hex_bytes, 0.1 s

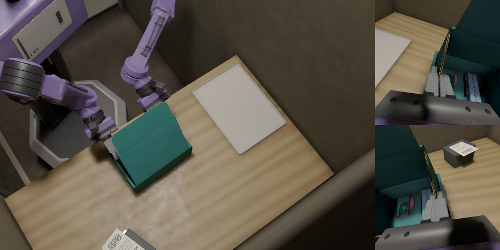R -178 1409 417, 49 52 -70, -83 5 -55, 2. L -9 1407 530, 55 53 -65, -74 -5 -67, 6. Base. Camera 1527, 3 94 35, 100 -4 0

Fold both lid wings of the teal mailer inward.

8068027F2800800800D05800800800800800800F60800800800
